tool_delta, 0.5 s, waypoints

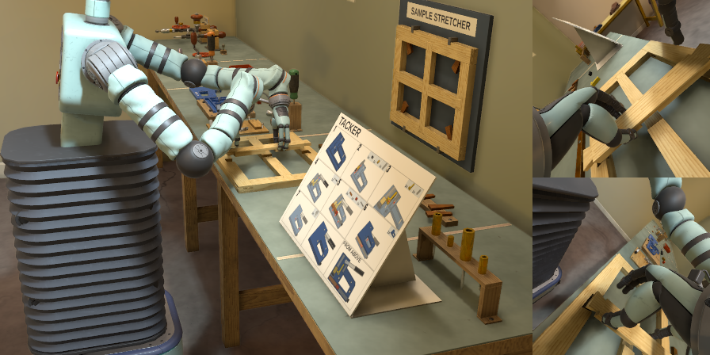R -94 609 1802, 0 100 1, -31 -1 95, 47, tips 13 9 104, 18 69 105, 3 69 105. L 39 641 1844, -7 100 -3, -35 0 94, 26, tips 13 -19 104, 18 -58 105, 3 -58 105. Base. Camera 693, 0 37 93, 100 0 0

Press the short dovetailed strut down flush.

R484496519501500495494t500504500i500498500m500499500 L500500500500500500485t501478493i499514496m500508497 B500500500
